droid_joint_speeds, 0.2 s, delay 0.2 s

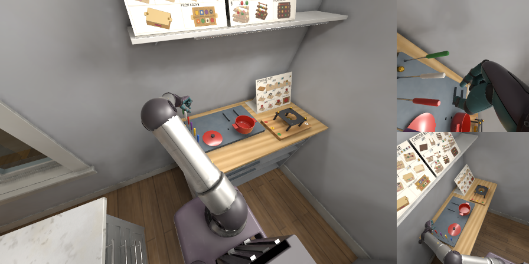R joints -24 52 -34 75 -32 35 42, 698 -104 241, -14 -54 -83, 93 -36 8, 12, tips 15 28 124, 15 65 125, 6 44 74, -10 40 66, -22 39 59. Torso joints 810. Base. Camera 15 124 832, 60 -26 -76, -39 -92 0

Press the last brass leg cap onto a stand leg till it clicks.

[-0.01, 0.43, 0.02, -0.31, -0.05, -0.07, 0.03, 0.88, 0.000, 0.000, 0.000, 0.000, 0.000, 0.000, 0.000, 0.000, 0.000, 0.000, 0.000, 0.000, 0.000, 0.000, 0.000, 0.000, 0.000, 0.000, 0.00]
